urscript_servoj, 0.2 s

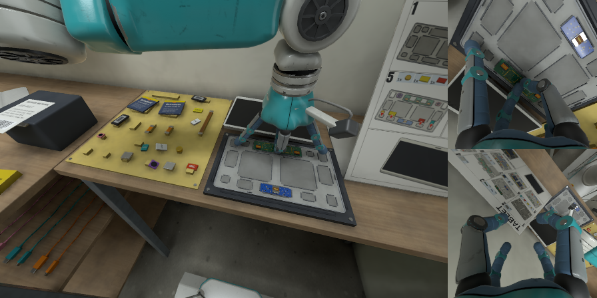R joints 117 52 -84 98 110 -102 -23, 442 -182 382, 10 -26 -96, 1 97 -26, 60, tips 0 -37 123, 36 0 123, 0 36 123, -36 0 123. L joints 62 11 -67 84 56 -88 80, 412 -33 23, 7 -7 -99, -100 -1 -7, 0, tips 0 5 122, 81 0 120, 0 -6 123, -81 0 120. Torso joints 428. Base. Head 13 46. Camera 156 18 258, 68 16 -72, 22 -97 0
servoj([2.0462, 0.9142, -1.4747, 1.7047, 1.9128, -1.7830, -0.3950]) # right
rq_move(134) # right
set_thumb([0.000, -0.037, 0.123]) # right
set_index([0.036, 0.000, 0.123]) # right
set_middle([0.000, 0.036, 0.123]) # right
set_ring([-0.036, 0.000, 0.123]) # right
servoj([1.0876, 0.1913, -1.1757, 1.4620, 0.9835, -1.5276, 1.3878]) # left
rq_move(255) # left
set_thumb([0.000, 0.005, 0.122]) # left
set_index([0.081, 0.000, 0.120]) # left
set_middle([0.000, -0.006, 0.123]) # left
set_ring([-0.081, 0.000, 0.120]) # left
set_torso([0.428])
set_base([0.000, 0.000, 0.0000])
set_head([0.2269, 0.7973])

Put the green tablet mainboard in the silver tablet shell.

set_thumb([0.000, -0.036, 0.123]) # right
set_index([0.037, 0.000, 0.123]) # right
set_middle([0.000, 0.037, 0.123]) # right
set_ring([-0.037, 0.000, 0.123]) # right
servoj([1.0851, 0.1894, -1.1775, 1.4592, 0.9817, -1.5246, 1.3859]) # left
set_thumb([0.000, -0.002, 0.118]) # left
set_index([0.085, 0.000, 0.117]) # left
set_middle([0.000, 0.006, 0.116]) # left
set_ring([-0.085, 0.000, 0.117]) # left
set_head([0.2239, 0.7953])
